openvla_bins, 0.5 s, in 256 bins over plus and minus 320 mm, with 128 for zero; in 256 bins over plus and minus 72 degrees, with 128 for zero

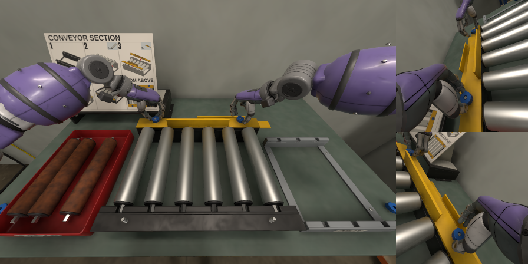R 162 -60 515, -3 64 76, -54 -65 53, 39, tips 15 19 124, 23 73 126, 6 72 126, -10 41 66. L -168 -58 513, 0 67 74, -88 36 -32, 15, tips 12 -32 123, 22 -65 125, 6 -58 123, -11 -43 56. Base. Head 0 47. Camera 449, 0 -68 -73

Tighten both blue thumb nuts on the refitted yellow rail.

129 130 127 125 106 99 15 129 138 125 128 122 126 128 123 126 128 128 127 128 128 128 128 128 128 0 128 128 128 128 128 128 128 128 128 128 128 128 128 128 128 128 128
